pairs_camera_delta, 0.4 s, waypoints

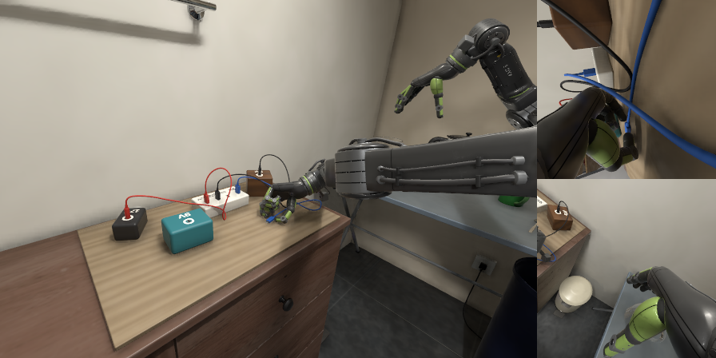R 456 -205 739, -5 93 37, -67 -31 67, 96, tips 15 -12 123, 21 106 124, 4 106 125, -13 107 122, -28 104 102. L 2 117 687, -47 78 -41, 83 25 -49, 10, tips 17 -29 107, 18 -64 108, 6 -43 74, -10 -40 66, -21 -39 59. Base. Camera 378, 5 -93 -38

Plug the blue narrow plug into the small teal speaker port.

R: position x=+0 y=+0 z=+0 | L: position x=+0 y=+2 z=+0 rotation rx=-0.1 ry=+0.0 rz=-0.2 grip=-9 thumb thumb_x=+0 thumb_y=-5 thumb_z=+0 index index_x=+0 index_y=+9 index_z=+0 middle middle_x=+0 middle_y=+0 middle_z=+0 ring ring_x=+0 ring_y=+0 ring_z=+0 little little_x=+0 little_y=+0 little_z=+0 | base forward=+0 left=+0 turn_left=+0.0
